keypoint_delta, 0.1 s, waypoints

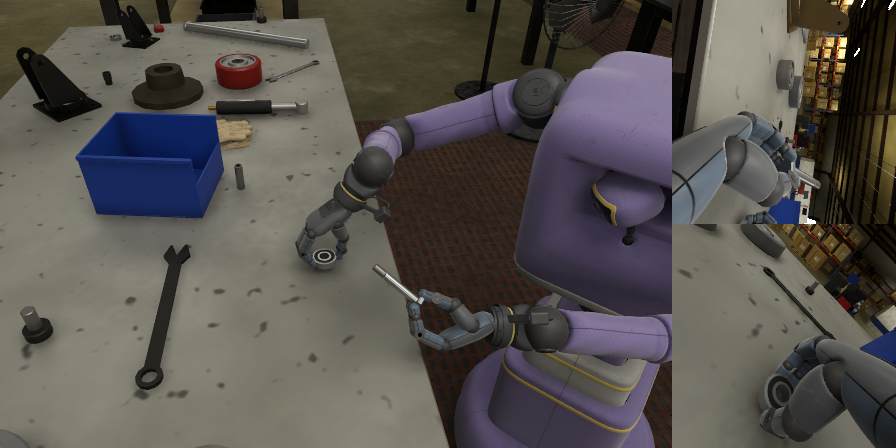R -24 665 758, 1 100 0, -97 1 -24, 38, tips 17 13 106, 26 67 106, 7 67 106. L 127 577 548, -75 -53 39, 66 -55 51, 10, tips 17 -28 105, 26 -54 106, 7 -54 106. Camera 1612, 0 61 79, 100 0 0

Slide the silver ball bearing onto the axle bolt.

R491441491510496479541502480t502525494i500482495m500490498 L500500500494504495507493506t503473488i500520490m500511495
